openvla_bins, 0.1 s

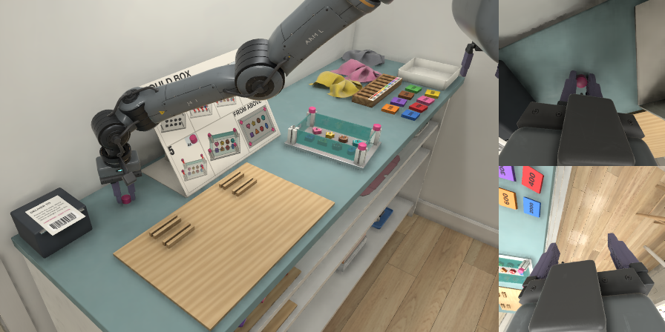R 723 -291 1243, -1 82 57, 99 8 -11, 94. L -316 74 1016, -5 74 67, 93 -20 30, 22. Base. Camera 655, 1 -82 -57

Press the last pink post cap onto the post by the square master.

128 128 128 128 128 128 255 130 125 123 128 128 128 0 128 128 128
